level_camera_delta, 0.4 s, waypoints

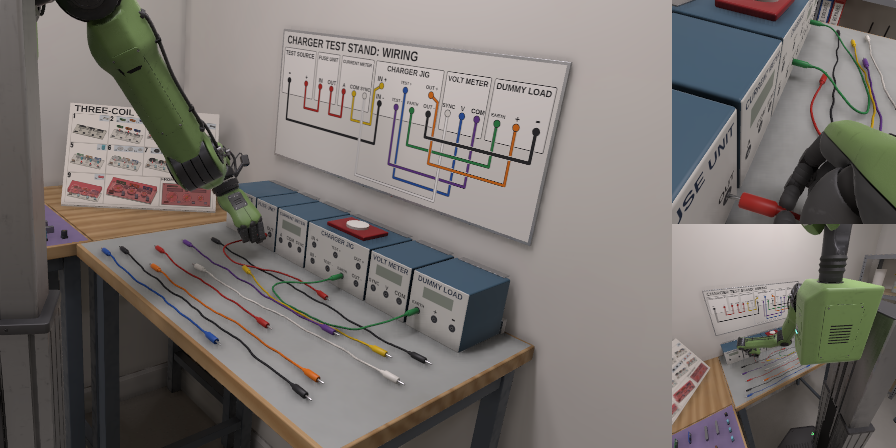R -147 504 1356, 19 93 33, 62 14 -77, 0, tips 17 37 106, 19 53 108, 6 45 65, -10 42 58. Base. Camera 536, 3 31 95, 99 -11 0

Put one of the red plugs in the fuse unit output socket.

R509499510499502500501t500504498i500497498m500500500r500500500 B500500500
